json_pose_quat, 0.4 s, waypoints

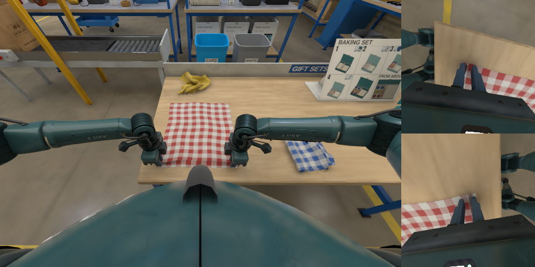R 383 -128 14, 1 1 -100, -100 3 -1, 16. L 387 163 14, 0 -1 -100, 100 0 0, 15. Base. Head 0 52. Camera 104 0 545, 62 0 -78, 0 -100 0
{"right": {"position": [0.383, -0.128, 0.014], "rotation": [0.005, -0.698, 0.716, 0.001], "gripper": 0.016}, "left": {"position": [0.387, 0.163, 0.014], "rotation": [0.002, 0.708, 0.706, -0.005], "gripper": 0.015}, "base": [0.000, 0.000, 0.000], "head": [-0.001, 0.899]}

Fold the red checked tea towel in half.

{"right": {"position": [0.390, -0.129, 0.011], "gripper": 0.009}, "left": {"position": [0.392, 0.163, 0.011], "rotation": [0.003, 0.708, 0.706, -0.004], "gripper": 0.008}, "head": [-0.004, 0.899]}
